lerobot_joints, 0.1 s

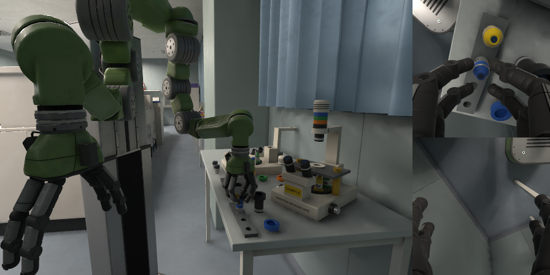R joints 59 -54 89 74 125 142 -24, 232 -447 1007, 0 0 -100, 0 100 0, 126, tips 18 -74 147, 18 74 147, -18 74 147, -18 -74 147. L joints -30 -21 40 82 137 124 31, 370 32 866, 0 0 -100, 71 71 0, 17, tips 19 17 146, 18 -17 147, -18 -17 147, -18 17 147. Torso joints 820. Base. Camera 530 -648 1195, -38 91 -17, 93 38 -2
{"right_j1.pos": 58.7, "right_j2.pos": -53.6, "right_j3.pos": 89.2, "right_j4.pos": 74.1, "right_j5.pos": 124.9, "right_j6.pos": 141.6, "right_j7.pos": -23.8, "right_grip.pos": 100, "right_thumb_x.pos": 18.4, "right_thumb_y.pos": -73.8, "right_thumb_z.pos": 146.7, "right_index_x.pos": 18.4, "right_index_y.pos": 73.6, "right_index_z.pos": 146.7, "right_middle_x.pos": -18.4, "right_middle_y.pos": 73.6, "right_middle_z.pos": 146.7, "right_ring_x.pos": -18.4, "right_ring_y.pos": -73.6, "right_ring_z.pos": 146.7, "left_j1.pos": -29.6, "left_j2.pos": -21.4, "left_j3.pos": 39.7, "left_j4.pos": 81.5, "left_j5.pos": 137.0, "left_j6.pos": 123.9, "left_j7.pos": 31.5, "left_grip.pos": 14, "left_thumb_x.pos": 18.7, "left_thumb_y.pos": 16.7, "left_thumb_z.pos": 146.4, "left_index_x.pos": 18.4, "left_index_y.pos": -16.7, "left_index_z.pos": 146.8, "left_middle_x.pos": -18.4, "left_middle_y.pos": -17.1, "left_middle_z.pos": 146.9, "left_ring_x.pos": -18.4, "left_ring_y.pos": 16.9, "left_ring_z.pos": 146.6, "t1.pos": 819.6, "forward.pos": 0.0, "left.pos": 0.0, "turn_left.pos": 0.0}

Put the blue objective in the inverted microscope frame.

{"right_j1.pos": 58.7, "right_j2.pos": -53.6, "right_j3.pos": 89.1, "right_j4.pos": 74.1, "right_j5.pos": 124.8, "right_j6.pos": 141.6, "right_j7.pos": -23.8, "right_grip.pos": 100, "right_thumb_x.pos": 18.4, "right_thumb_y.pos": -73.8, "right_thumb_z.pos": 146.7, "right_index_x.pos": 18.4, "right_index_y.pos": 73.6, "right_index_z.pos": 146.7, "right_middle_x.pos": -18.4, "right_middle_y.pos": 73.6, "right_middle_z.pos": 146.7, "right_ring_x.pos": -18.4, "right_ring_y.pos": -73.6, "right_ring_z.pos": 146.7, "left_j1.pos": -29.4, "left_j2.pos": -20.1, "left_j3.pos": 36.2, "left_j4.pos": 80.7, "left_j5.pos": 140.2, "left_j6.pos": 118.8, "left_j7.pos": 34.3, "left_grip.pos": 14, "left_thumb_x.pos": 18.7, "left_thumb_y.pos": 16.9, "left_thumb_z.pos": 147.3, "left_index_x.pos": 18.4, "left_index_y.pos": -17.0, "left_index_z.pos": 146.9, "left_middle_x.pos": -18.4, "left_middle_y.pos": -17.4, "left_middle_z.pos": 147.0, "left_ring_x.pos": -18.4, "left_ring_y.pos": 16.6, "left_ring_z.pos": 146.7, "t1.pos": 818.9, "forward.pos": 0.0, "left.pos": -0.1, "turn_left.pos": 0.0}
